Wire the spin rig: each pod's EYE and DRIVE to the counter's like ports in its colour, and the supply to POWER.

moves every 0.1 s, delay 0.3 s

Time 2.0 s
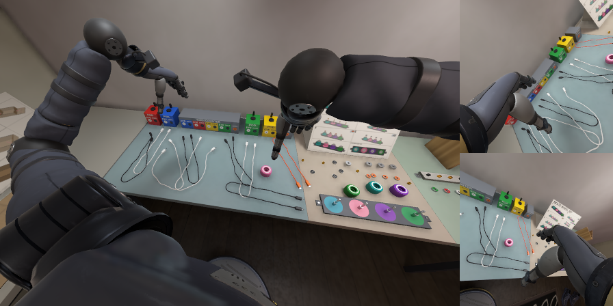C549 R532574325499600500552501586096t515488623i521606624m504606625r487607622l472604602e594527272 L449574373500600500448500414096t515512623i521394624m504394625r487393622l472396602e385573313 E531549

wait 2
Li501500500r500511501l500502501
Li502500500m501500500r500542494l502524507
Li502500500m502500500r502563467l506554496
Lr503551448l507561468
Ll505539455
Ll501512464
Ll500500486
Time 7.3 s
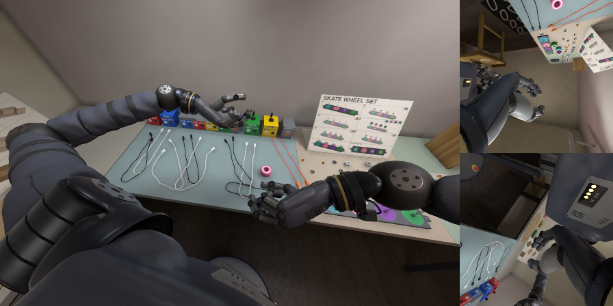C549 R515587292435544563443527422025t515527625i523567625m506567625r490540567l479539560e620529240 L509568351594467511466422553025t515473624i523434625m506433625r490460566l479461560e387568317 E531549

R523532481507474480500 L489548490518515528500
R525531484507473479500 L485543495518514528500
R527529488506473479500e474479521 L482538499517513528500
R528526492506474479500 L480533503516512528500
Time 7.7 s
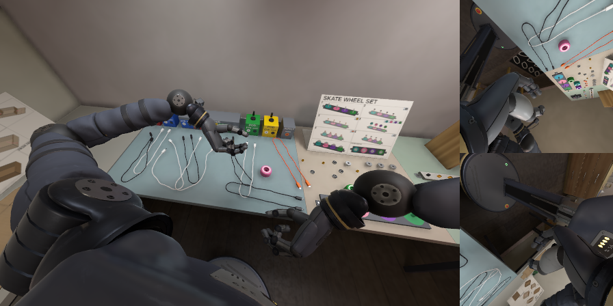C549 R523603280429557542488549414025t515527625i523567625m506567625r490540567l479539560e615523245 L508593341598508483512405529025t515473624i523434625m506433625r490460566l479461560e392573322 E531549

R529522496505475479500 L479526507516511528500
R530519499505475478500e479495520 L479520510516510529500
R530516503505475478500e486506520 L480512512516509528500
R529513507504476478500e487509520 L481505513515507528500e524493518
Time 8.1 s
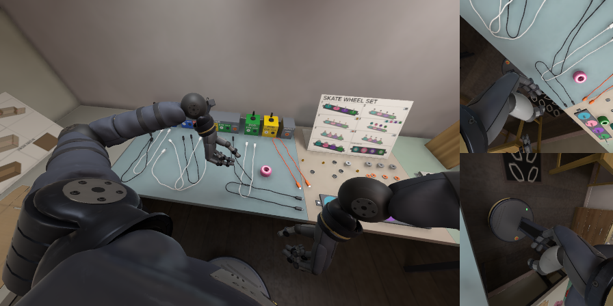C549 R535617274437575521538554425025t515527625i523567625m506567625r490540567l479539560e605515253 L500612340581552472554416498025t515473624i523434625m506433625r490460566l479461560e400577328 E531549

R525509511504478479500e489511519 L484499512514504525500e522484519
R519504512503482481500e493514516 L487494511512503521500e521480517
R516501513503484483500e495514514 L490492508510502519500e520470517
R515500514504485484500e495514514 L492490507509501518500e522457518
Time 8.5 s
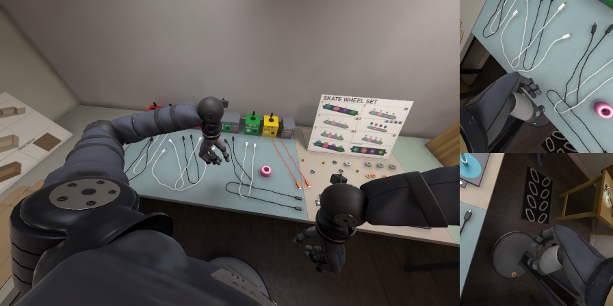C549 R549625274459591506578538451025t515527625i523567625m506567625r490540567l479539560e598515261 L489619345547586480581449472025t515473624i523434625m506433625r490460566l479461560e410577335 E531549

R514499515504486484500e494515514 L494488506509500517500e524451515
R510498513503489486500e495515512 L495488504508499514500e523457511
R506497509502492490500e499514507 L496490502506498511500e519468507
R503497506501496494500e502512504 L497493501503499506500e513479502
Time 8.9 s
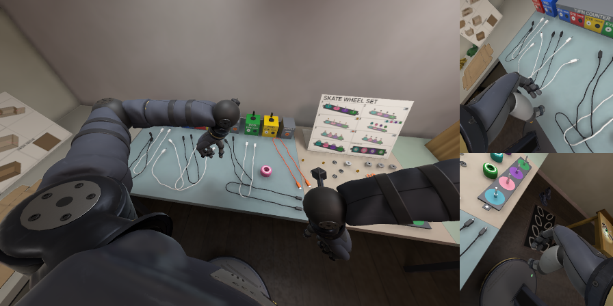C550 R559626280484599503596516476025t515527625i523567625m506567625r490540567l479539560e596521267 L483616350519598495591480463025t515473624i523434625m506433625r490460566l479461560e419564343 E531549

R502499502501499497500e504510501 L499497501501500503500e506488501
Re504507500 Le503494501
R500500500
R500500500500500500500
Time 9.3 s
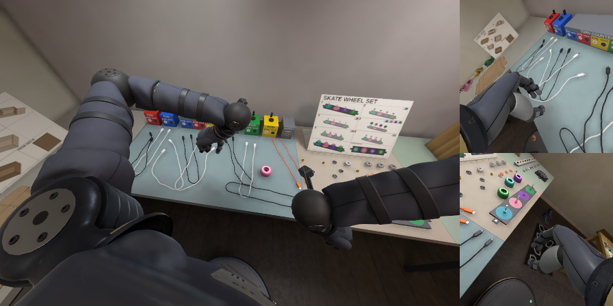C550 R562625284500600505599501489025t515527625i523567625m506567625r490540567l479539560e595527271 L481612352503600505593499464025t515473624i523434625m506433625r490460566l479461560e427549346 E531549

hold
hold
hold
B500500502
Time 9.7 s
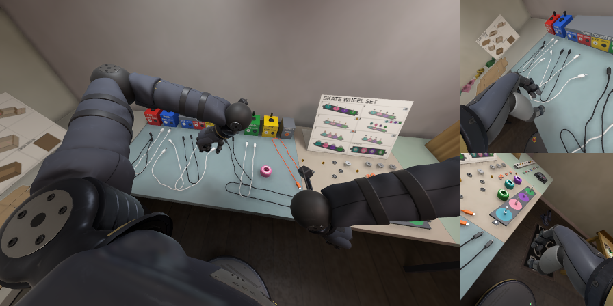C549 R563625285500600505599500489025t515527625i523567625m506567625r490540567l479539560e596529271 L481612352502600505593500464025t515473624i523434625m506433625r490460566l479461560e428548346 E531549

B500500508
B500500516
B500500524
R498499501 L498500500 B500500531
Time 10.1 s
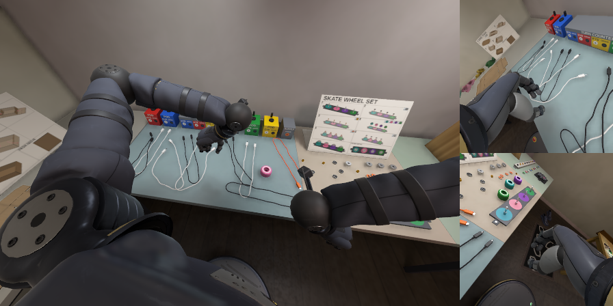C549 R563625284500600505599500489025t515527625i523567625m506567625r490540567l479539560e596529271 L481612352502600505593500464025t515473624i523434625m506433625r490460566l479461560e428548346 E531549

B500500538
B500500545
R500500500 L499499500500499500500 B500500552
R500500500500499500500 B500500557
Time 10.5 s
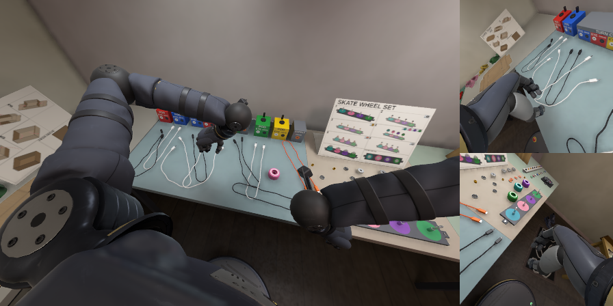C549 R562625285500600505599500489025t515527625i523567625m506567625r490540567l479539560e596529271 L481612352502600505593500464025t515473624i523434625m506433625r490460566l479461560e427548346 E531549

B500500562
B500500567
R499500500 B500500572
L499500499 B500500575
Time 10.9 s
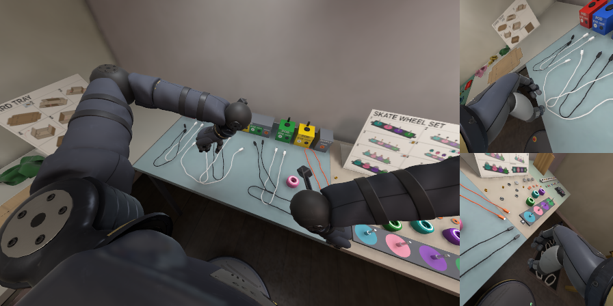C549 R562625285500600505599500490025t515527625i523567625m506567625r490540567l479539560e596529271 L480612352502600505594500465025t515473624i523434625m506433625r490460566l479461560e427548346 E531549

B500500577
B500500580
B500500582
B500500582
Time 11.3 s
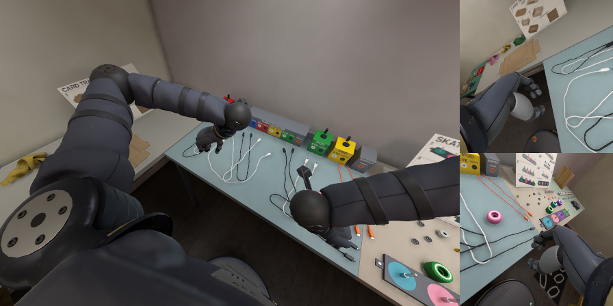C550 R562625285500600505600500490025t515527625i523567625m506567625r490540567l479539560e596529271 L480612352502600505594500465025t515473624i523434625m506433625r490460566l479461560e427548346 E531549

B500500582
B500500581
B500500579
B500500577
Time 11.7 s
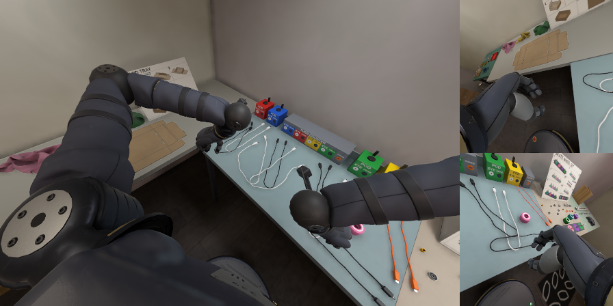C550 R562625285500600505600500490025t515527625i523567625m506567625r490540567l479539560e597529268 L480612352502600505594500465025t515473624i523434625m506433625r490460566l479461560e431548348 E531549

B500500575
B500500571
B500500566
B500500561
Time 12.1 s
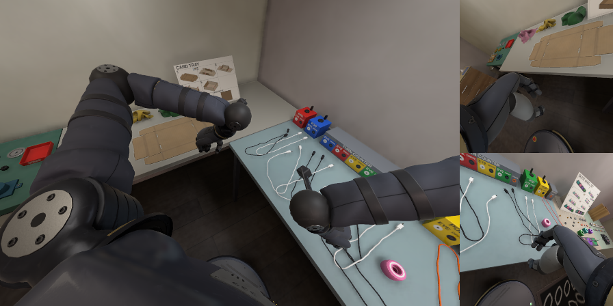C550 R562625285500600505600500490025t515527625i523567625m506567625r490540567l479539560e597529268 L480612352502600505594500465025t515473624i523434625m506433625r490460566l479461560e431548348 E531549

B500500555
L501500500 B500500549
B500500543
R501500499 B500500536
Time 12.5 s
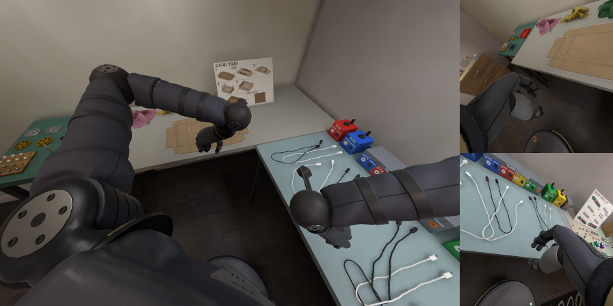C550 R562625285500600505600500490025t515527625i523567625m506567625r490540567l479539560e596529271 L480612352502600505594500465025t515473624i523434625m506433625r490460566l479461560e427548346 E531549

L501500499 B500500529
B500500521
B500500514
R501500499 L502499500
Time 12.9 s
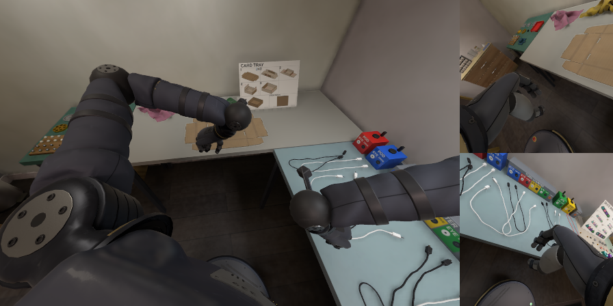C550 R562625285500600505600500490025t515527625i523567625m506567625r490540567l479539560e597529270 L481612352502600505594500465025t515473624i523434625m506433625r490460566l479461560e429548346 E531549

B503500497
R501500500 B511500485
R501500501500501500500 B520500473
R503501502 L503501503500501500500 B529499461
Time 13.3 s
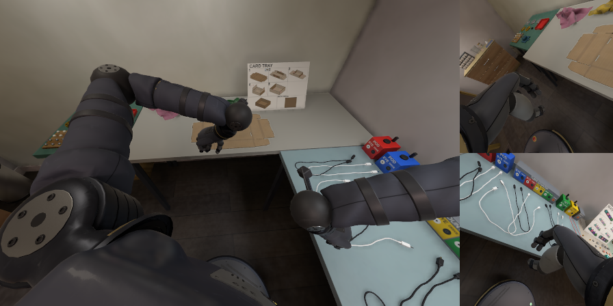C550 R563625285500600505600500490025t515527625i523567625m506567625r490540567l479539560e596529271 L481612352502600505594500465025t515473624i523434625m506433625r490460566l479461560e428548346 E531549

B536498451
L503501501 B543498443
B549497438
B553497431
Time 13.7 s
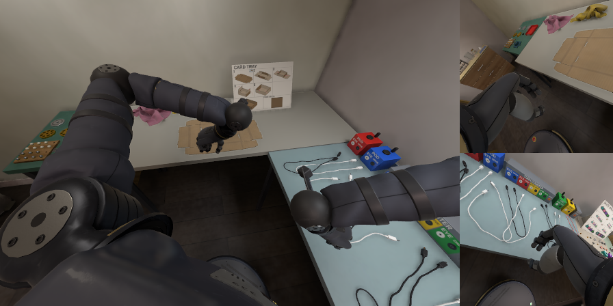C549 R563625285501600505599500489025t515527625i523567625m506567625r490540567l479539560e595529272 L481612352503600505593499464025t515473624i523434625m506433625r490460566l479461560e425548343 E531549

B556496427
L502500500 B558496425
R502500499 B558496425
B557496427
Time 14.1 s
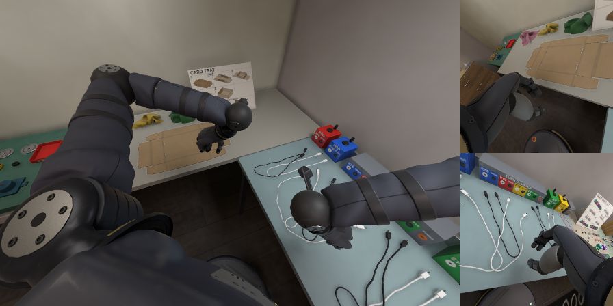C550 R563625284501600505599500489025t515527625i523567625m506567625r490540567l479539560e594529271 L481612352502600505593500464025t515473624i523434625m506433625r490460566l479461560e423548342 E531549

B554496429
B550497435
B545497442
B539498450
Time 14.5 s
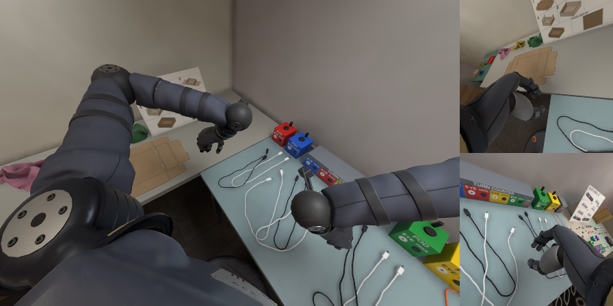C550 R563625284501600505599500489025t515527625i523567625m506567625r490540567l479539560e596528270 L481612352502600505593500464025t515473624i523434625m506433625r490460566l479461560e428548346 E531549

B531498460
L498499498 B523499471
R498499498 B515499482
R497499499 L496499498
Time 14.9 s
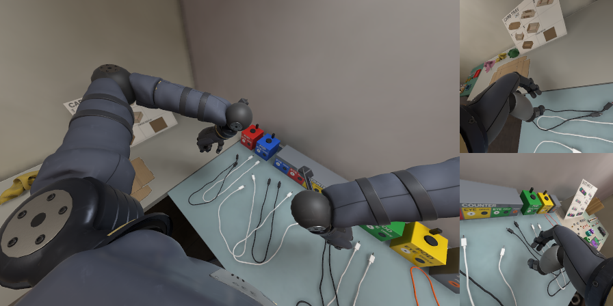C550 R563625284500600505599500489025t515527625i523567625m506567625r490540567l479539560e594528270 L481612352502600505593500464025t515473624i523434625m506433625r490460566l479461560e425548343 E531549

hold
hold
hold
hold
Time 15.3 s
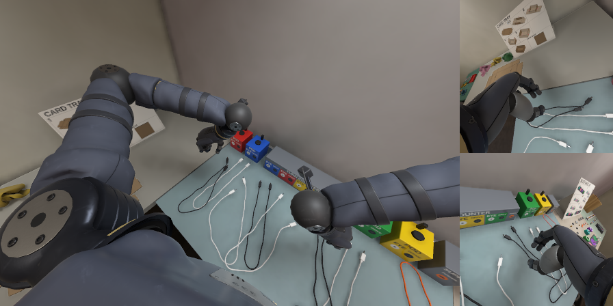C550 R562625284500600505599500489025t515527625i523567625m506567625r490540567l479539560e596529270 L481612352502600505593500464025t515473624i523434625m506433625r490460566l479461560e427548346 E531549

hold
hold
hold
hold
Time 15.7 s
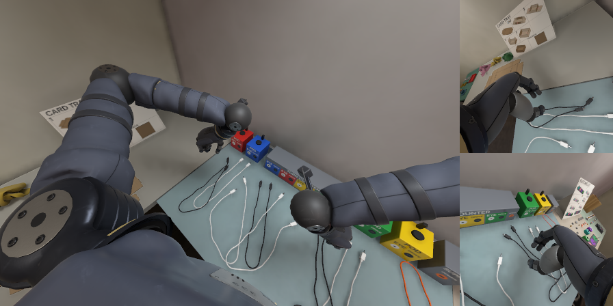C549 R563625285501600505599500489025t515527625i523567625m506567625r490540567l479539560e596529271 L481612352502600505593500464025t515473624i523434625m506433625r490460566l479461560e427548346 E531549

hold
B500500500 E498500
E481500
E452501
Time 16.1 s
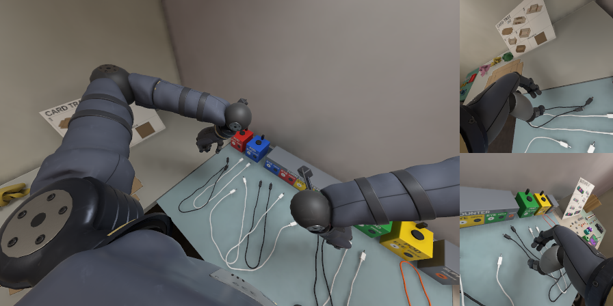C549 R563625285501600505599500489025t515527625i523567625m506567625r490540567l479539560e596529271 L481612352502600505593500464025t515473624i523434625m506433625r490460566l479461560e427548346 E531549

E419502
E395502
E388502
E400502
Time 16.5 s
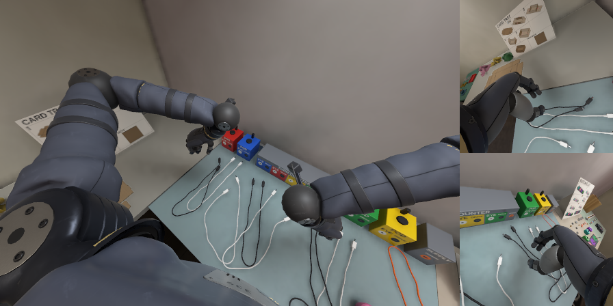C550 R556625292500600505600500501025t515527625i523567625m506567625r490540567l479539560e591529282 L467612349502600505597500475025t515473624i523434625m506433625r490460566l479461560e415548337 E524549

E430501
hold
hold
hold
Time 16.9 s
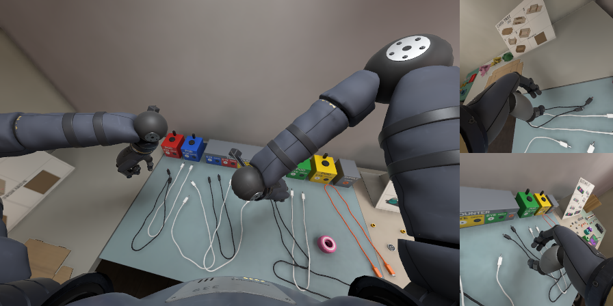C550 R525625312498600505589500545025t515527625i523567625m506567625r490540567l479539560e560528319 L419612324499600505598500520025t515473624i523434625m506433625r490460566l479461560e378548290 E498550

hold
hold
hold
R498500501
R490503505500504500500e497512504
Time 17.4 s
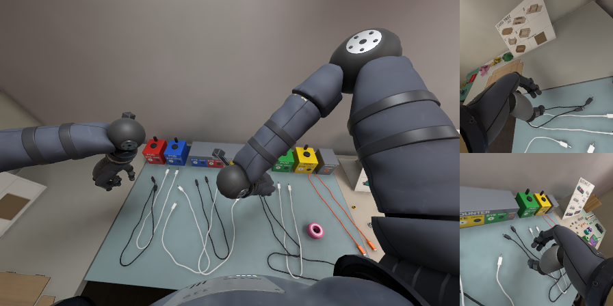C550 R518625314497600504585500553025t515527625i523567625m506567625r490540567l479539560e553528324 L412612317499600505596500529025t515473624i523434625m506433625r490460566l479461560e373548280 E493550

R481507509500508500500e493524507
R473511514500513500500e484525506
R468513517500518500500
R467512516500521500500
R468512515500522500500
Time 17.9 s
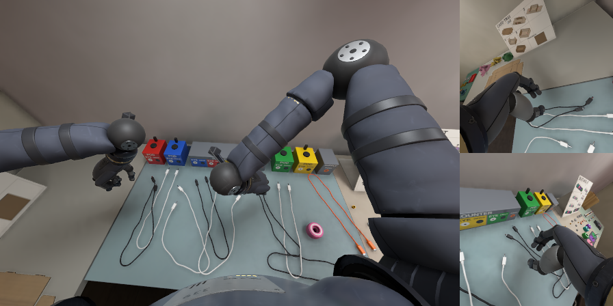C550 R513627316498600505588500547025t515527625i523567625m506567625r490540567l479539560e551534326 L412612317499600505596500529025t515473624i523434625m506433625r490460566l479461560e373548280 E493550

R470513515501522500500
R471514516501521501500e483535500
R472517517501521501500e486545499 Le500499500
R474522517501521501500e484546495
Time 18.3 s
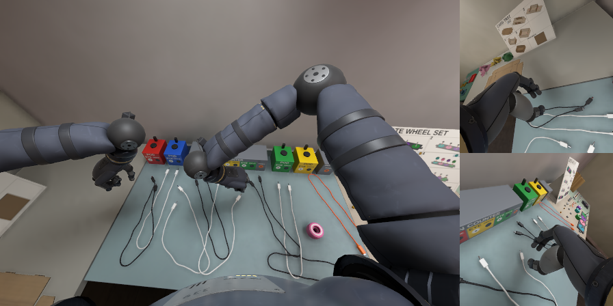C550 R500632324500600505598499518025t515527625i523567625m506567625r490540567l479539560e540543327 L412612317499600505596500529025t515473624i523434625m506433625r490460566l479461560e373548280 E493550

R479526515501517501500e485547492
R486527512501513500500e488541491
R493523508501507500500e494532492
R498516505e500524494
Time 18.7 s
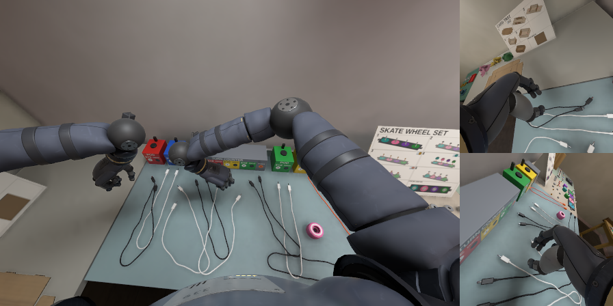C550 R487640331501600505599500486025t515527625i523567625m506567625r490540567l479539560e531561325 L412612317499600505596500529025t515473624i523434625m506433625r490460566l479461560e373548280 E493550

R501509502e503514497
R501504501e503509498
Re502504499
R500500500
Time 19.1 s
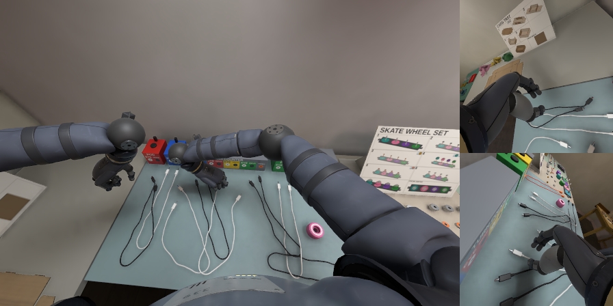C550 R483649334502600505596499473025t515527625i523567625m506567625r490540567l479539560e528576322 L412612317499600505596500529025t515473624i523434625m506433625r490460566l479461560e374547280 E493550

hold
hold
R502504507e500505499
R503509513e499509497
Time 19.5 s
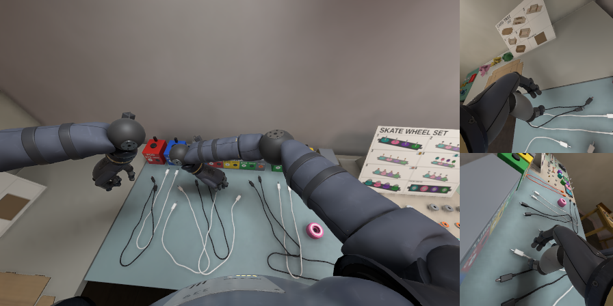C550 R483651335502600505596500474025t515527625i523567625m506567625r490540567l479539560e529578321 L412612317499600505596500529025t515473624i523434625m506433625r490460566l479461560e373547280 E493550

R502511512e498510496
R501512508500499500500e497508496
R500513503e497509495
R500511500e498510495
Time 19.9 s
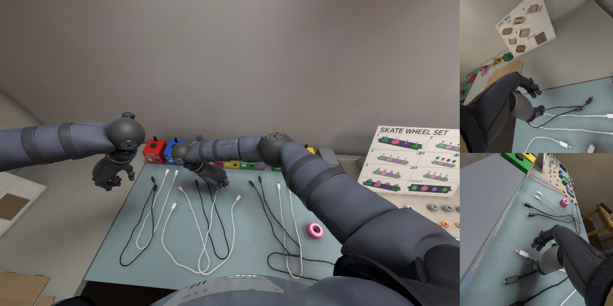C550 R484653338502600505596500473025t515527625i523567625m506567625r490540567l479539560e529580321 L412612317499600505596500529025t515473624i523434625m506433625r490460566l479461560e373547280 E493550

R500509499e500509496
R500505500e500507497
R500502500
hold
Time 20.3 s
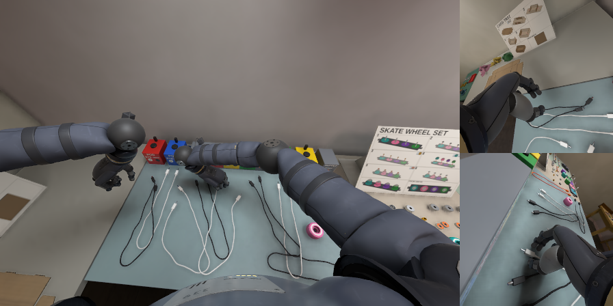C550 R484659339502600505597499474025t515527625i523567625m506567625r490540567l479539560e527584319 L412612317499600505596500529025t515473624i523434625m506433625r490460566l479461560e373547280 E493550

hold
R500502500
R500503500
Rm501500500
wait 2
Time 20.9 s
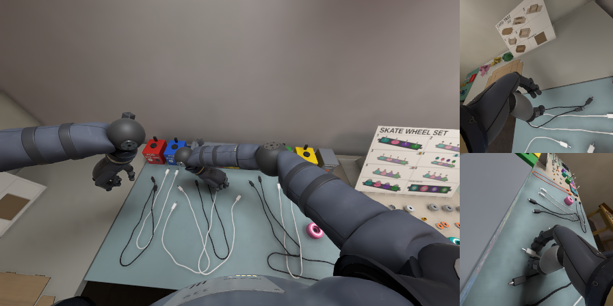C550 R484660339502600505597499474025t515527625i523567625m506567625r490540567l479539560e527586318 L412612317499600505596500529025t515473624i523434625m506433625r490460566l479461560e373547280 E493550

R500502501t500505500i500495500m500496500
R501501501
Rt500505500i500495500m500496500
Rt500506500i500495500m500496501
Ri500495500m500496501
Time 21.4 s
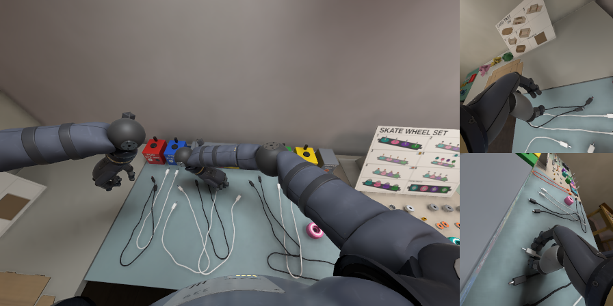C550 R484660340502600505597500474021t515528625i524564625m507565625r490540567l479539560e527586318 L412612317499600505596500529025t515473624i523434625m506433625r490460566l479461560e373548280 E493550

Rt500506500i500495500m500495500
Rt500506500i500495500m500495500
R499501499t500501500i500500499m500495500
R498500492t500504499i500497499m500499500
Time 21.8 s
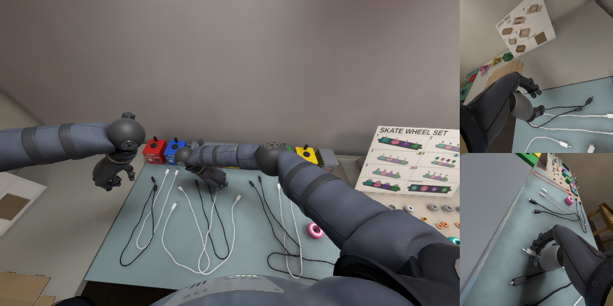C550 R484659340502600505597500474010t515534625i524559626m507560625r490540567l479539560e527586318 L412612317499600505596500529025t515473624i523434625m506433625r490460566l479461560e373548280 E493550

R497498484t501510496i499494498m499497498r500500498l500500499
R497494481t501517494i498492498m499495497r500500497l501500497
R498490482t501514495r500500497
R498486487r500500497l501501497
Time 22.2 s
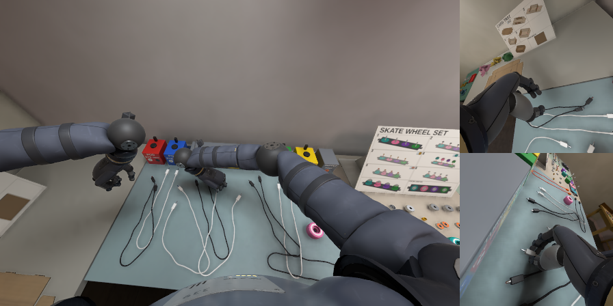C550 R484659338502600505597500474008t515534625i524558625m507557626r490540567l479539560e527586318 L412612317499600505596500529025t515473624i523434625m506433625r490460566l479461560e373547280 E493550

R499483494t502513496i499492497r500500497l501500497
R500489498r500500497
Rr500500497l500500498
R500500500
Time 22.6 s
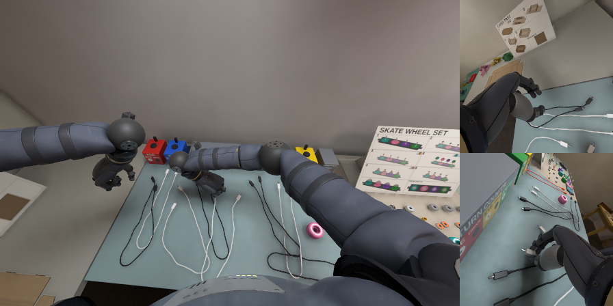C550 R483655331502600505597500474006t515536624i524558626m506557625r490540563l479539557e529586319 L412612317499600505596500529025t515473624i523434625m506433625r490460566l479461560e373547280 E493550

Rr500501497l500500498
R500498500
R502491499t502515495i498492497m500494497l500501498
R505484499501501500500r499501498
R514485500504501500500e515488509
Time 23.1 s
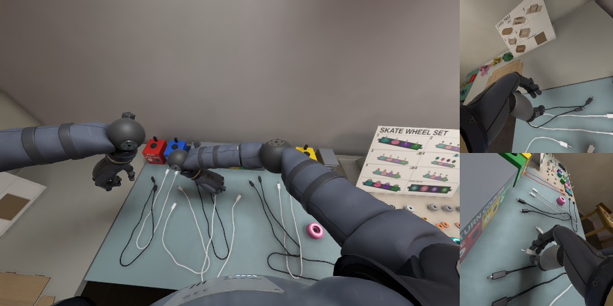C550 R483652330502600505597499474006t515536624i524557626m506557625r490540559l479540554e530585319 L412612317499600505596500529025t515473624i523434625m506433625r490460566l479461560e373547280 E493550

R522491500505501500500r499501499l500501499e522487510
R521497499504501500500r500502499e519489508
R514501499e512491505
R507502500501500500500e505493503
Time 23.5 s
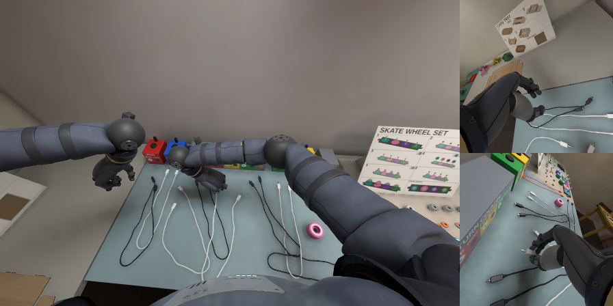C550 R485647330502600508596500474006t515536624i524557626m507557625r490541557l479540552e534582322 L412612317499600505596500529025t515473624i523434625m506433625r490460566l479461560e373547280 E493550

Re501493502
R501500500
hold
hold
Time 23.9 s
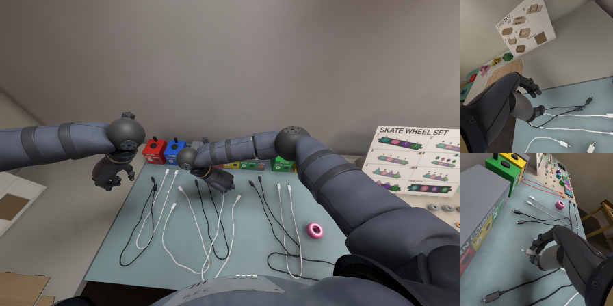C550 R492647330502599512596502473006t515536624i524557626m507557625r490543556l478541551e539577324 L412612317499600505596500529025t515473624i523434625m506433625r490460566l479461560e373547280 E493550

R500500500
hold
hold
R501502510499501500500e496495501
